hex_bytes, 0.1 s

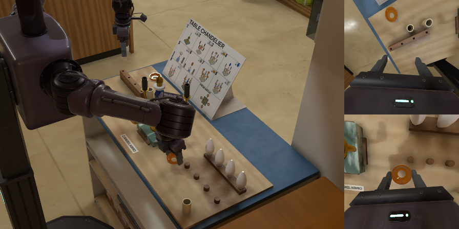R 19 1157 1197, 16 98 14, 66 0 -75, 55. L -197 1014 1728, 0 100 0, 1 0 -100, 78. Base. Camera 2022, 1 62 78, 100 -1 0

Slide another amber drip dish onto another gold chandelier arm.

85C7EB6CC7FB7F77C497F8008008008008008004B4800800800
